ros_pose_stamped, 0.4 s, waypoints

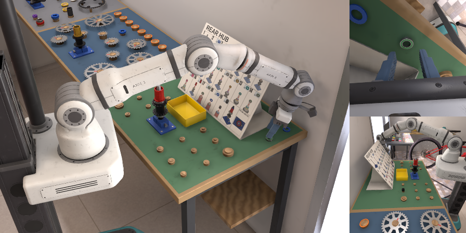R 714 -19 43, -30 16 -94, -47 -88 0, 40. Camera 106 -1068 1023, 19 77 -61, 97 -26 -3
pose: {position: {x: 0.7136, y: -0.0194, z: 0.0430}, orientation: {x: -0.956, y: 0.238, z: 0.168, w: 0.041}}
gripper: {position: 0.0400}

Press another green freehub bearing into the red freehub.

pose: {position: {x: 0.7146, y: -0.0196, z: 0.0373}, orientation: {x: -0.956, y: 0.238, z: 0.167, w: 0.042}}
